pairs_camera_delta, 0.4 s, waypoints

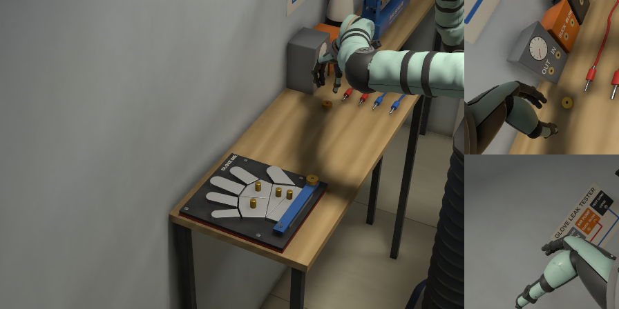R 305 -482 1648, -90 13 -42, -42 -50 76, 81, tips 13 -10 103, 18 89 104, 3 89 105. L 254 -183 1903, 1 88 48, 62 37 -69, 40, tips 12 -13 105, 20 -66 105, 5 -66 106. Base. Camera 1096, -2 -80 -60

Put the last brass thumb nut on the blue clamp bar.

R: position x=+1 y=+0 z=+0 rotation rx=+0.0 ry=+0.0 rz=+0.0 | L: position x=+7 y=+7 z=+46 rotation rx=+7.7 ry=-18.1 rz=-12.2 grip=+1 thumb thumb_x=+0 thumb_y=+0 thumb_z=+0
